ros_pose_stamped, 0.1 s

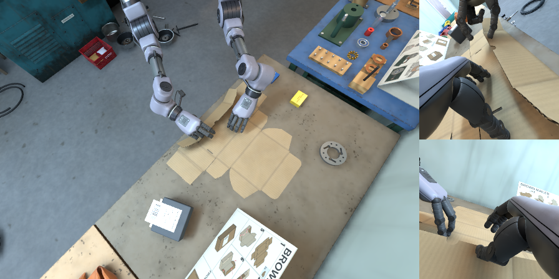R 676 4 64, 27 57 -78, 76 37 53, 37, tips 19 22 123, 23 75 125, 5 75 126, -11 40 67, -27 38 60. L 623 152 15, 4 -2 -100, -64 77 -4, 96, tips 15 13 123, 26 -105 124, 5 -107 126, -16 -106 122, -40 -102 103. Base. Camera 994 -25 802, -35 3 -93, 22 97 -5
right_pose: {position: {x: 0.6755, y: 0.0039, z: 0.0640}, orientation: {x: -0.452, y: -0.828, z: -0.331, w: 0.020}}
right_gripper: {position: 0.0375}
right_thumb: {thumb_x: 0.0194, thumb_y: 0.0223, thumb_z: 0.1234}
right_index: {index_x: 0.0230, index_y: 0.0746, index_z: 0.1253}
right_middle: {middle_x: 0.0050, middle_y: 0.0750, middle_z: 0.1257}
right_ring: {ring_x: -0.0113, ring_y: 0.0401, ring_z: 0.0666}
right_little: {little_x: -0.0270, little_y: 0.0375, little_z: 0.0600}
left_pose: {position: {x: 0.6232, y: 0.1519, z: 0.0147}, orientation: {x: -0.341, y: 0.940, z: -0.015, w: 0.014}}
left_gripper: {position: 0.0960}
left_thumb: {thumb_x: 0.0152, thumb_y: 0.0127, thumb_z: 0.1229}
left_index: {index_x: 0.0259, index_y: -0.1054, index_z: 0.1244}
left_middle: {middle_x: 0.0050, middle_y: -0.1074, middle_z: 0.1255}
left_ring: {ring_x: -0.0161, ring_y: -0.1063, ring_z: 0.1217}
left_little: {little_x: -0.0397, little_y: -0.1020, little_z: 0.1032}
base: {forward: 0.0000, left: 0.0000, turn_left: 0.000}

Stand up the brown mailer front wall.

right_pose: {position: {x: 0.6746, y: 0.0055, z: 0.0564}, orientation: {x: -0.451, y: -0.828, z: -0.333, w: 0.016}}
right_gripper: {position: 0.0394}
right_thumb: {thumb_x: 0.0099, thumb_y: 0.0203, thumb_z: 0.1244}
right_index: {index_x: 0.0228, index_y: 0.0746, index_z: 0.1252}
right_middle: {middle_x: 0.0050, middle_y: 0.0744, middle_z: 0.1251}
right_ring: {ring_x: -0.0113, ring_y: 0.0409, ring_z: 0.0661}
right_little: {little_x: -0.0271, little_y: 0.0368, little_z: 0.0594}
left_pose: {position: {x: 0.6158, y: 0.1521, z: -0.0027}, orientation: {x: -0.334, y: 0.943, z: 0.001, w: 0.000}}
left_gripper: {position: 0.0895}
left_thumb: {thumb_x: 0.0108, thumb_y: 0.0072, thumb_z: 0.1246}
left_middle: {middle_x: 0.0050, middle_y: -0.1072, middle_z: 0.1273}
base: {forward: 0.0001, left: -0.0001, turn_left: 0.000}
